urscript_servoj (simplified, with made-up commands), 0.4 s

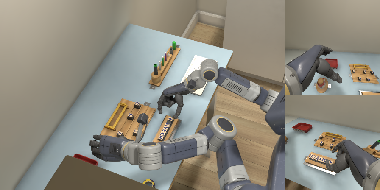R joints 49 45 -55 95 59 -73 25, 546 -145 82, -6 54 -84, 99 12 0, 29, tips 15 16 125, 15 77 126, 7 43 74, -10 40 64, -22 40 58. L joints -45 87 62 109 -43 -92 -10, 559 173 291, 39 -51 -77, -87 -47 -13, 96, tips 15 12 123, 21 -106 124, 4 -106 125, -13 -107 122, -28 -104 102. Torso joints 495. Camera -46 810 1545, 38 -52 -77, -84 -53 -6
right: servoj([0.8468, 0.7898, -0.9547, 1.6522, 1.0316, -1.2761, 0.4292])
right: rq_move(177)
right: set_thumb([0.015, 0.016, 0.125])
right: set_index([0.015, 0.077, 0.126])
right: set_middle([0.007, 0.043, 0.074])
right: set_ring([-0.010, 0.040, 0.064])
right: set_little([-0.022, 0.040, 0.058])
left: servoj([-0.7888, 1.5232, 1.0797, 1.9093, -0.7527, -1.6050, -0.1823])
left: rq_move(0)
left: set_thumb([0.015, 0.012, 0.123])
left: set_index([0.021, -0.106, 0.124])
left: set_middle([0.004, -0.106, 0.125])
left: set_ring([-0.013, -0.107, 0.122])
left: set_little([-0.028, -0.104, 0.102])
set_torso([0.495])

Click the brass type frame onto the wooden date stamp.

right: servoj([0.8478, 0.7884, -0.9544, 1.6516, 1.0334, -1.2752, 0.4276])
right: rq_move(110)
right: set_thumb([0.015, -0.001, 0.125])
right: set_index([0.019, 0.096, 0.126])
right: set_middle([0.005, 0.059, 0.107])
right: set_ring([-0.010, 0.040, 0.065])
right: set_little([-0.022, 0.040, 0.059])
